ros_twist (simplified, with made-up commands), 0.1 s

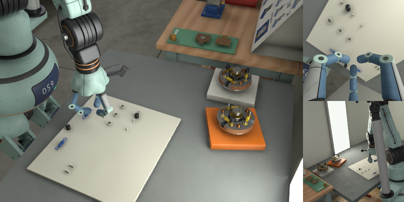R 305 -132 85, 0 0 -100, 14 -99 0, 20, tips 0 -18 132, 16 9 132, -15 9 133. Base. Camera 666 -708 717, -24 70 -67, 95 32 0

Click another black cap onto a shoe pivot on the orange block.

twist: {linear: {x: -0.178, y: -0.048, z: -0.060}, angular: {x: 0.00, y: 0.00, z: -0.47}}
gripper: {position: 0.020}
thumb: {thumb_x: 0.000, thumb_y: 0.000, thumb_z: 0.000}
index: {index_x: 0.000, index_y: 0.000, index_z: 0.000}
middle: {middle_x: 0.000, middle_y: 0.000, middle_z: 0.000}
cmd_vel: {linear: {x: 0.000, y: 0.000}, angular: {z: 0.00}}
